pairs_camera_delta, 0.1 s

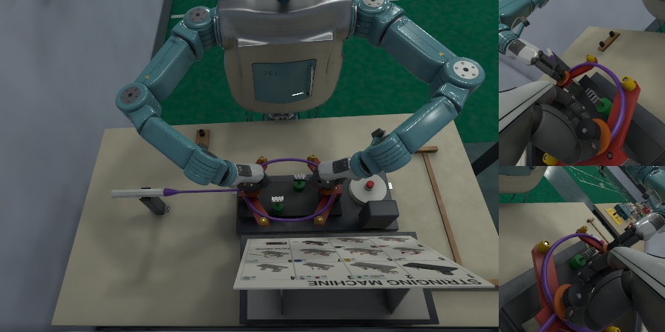R 6 57 872, 8 47 88, 97 -22 4, 27, tips 14 26 124, 24 68 125, 6 67 125. L 222 47 855, 9 47 88, 99 1 -11, 27, tips 17 -26 124, 23 -68 125, 6 -68 125. Base. Camera 972, -9 -47 -88

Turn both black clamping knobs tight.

R: position x=+0 y=-1 z=-1 rotation rx=+1.4 ry=+9.3 rz=+16.5 grip=-15 thumb thumb_x=+5 thumb_y=+29 thumb_z=-10 index index_x=-2 index_y=-14 index_z=-4 middle middle_x=+0 middle_y=-13 middle_z=-5 | L: position x=+0 y=+0 z=+0 rotation rx=+2.3 ry=+12.4 rz=+23.3 grip=-15 thumb thumb_x=+1 thumb_y=-26 thumb_z=-10 index index_x=-2 index_y=+13 index_z=-4 middle middle_x=+0 middle_y=+14 middle_z=-6 | base forward=+0 left=+0 turn_left=+0.0
